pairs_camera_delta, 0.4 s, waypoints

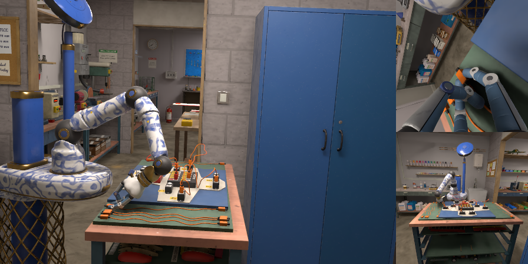R -333 281 1497, -79 61 11, 62 78 11, 22, tips 0 29 102, 13 2 147, -15 2 149. Base. Camera 555, 4 -99 -15

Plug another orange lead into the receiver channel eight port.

position x=+0 y=-2 z=+0 grip=-16 thumb thumb_x=+0 thumb_y=-1 thumb_z=-2 index index_x=-14 index_y=-2 index_z=-6 middle middle_x=+13 middle_y=-2 middle_z=-5 | base forward=+0 left=+0 turn_left=+0.0
